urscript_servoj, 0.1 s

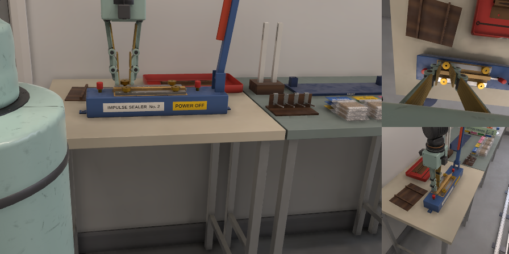R joints 22 43 115 -1 22 -21, 675 -256 101, 0 0 -100, 0 -100 0, 28. Torso joints 164. Base. Camera -530 -194 408, 91 -20 -36, -20 -98 4
servoj([0.3758, 0.7466, 2.0115, -0.0090, 0.3780, -0.3688])
rq_move(214)
set_torso([0.164])
set_base([0.000, 0.000, 0.0000])

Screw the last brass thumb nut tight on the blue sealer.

servoj([0.3901, 0.7389, 2.0377, 0.0002, 0.3641, -0.3942])
rq_move(216)
set_base([0.000, 0.000, -0.0002])
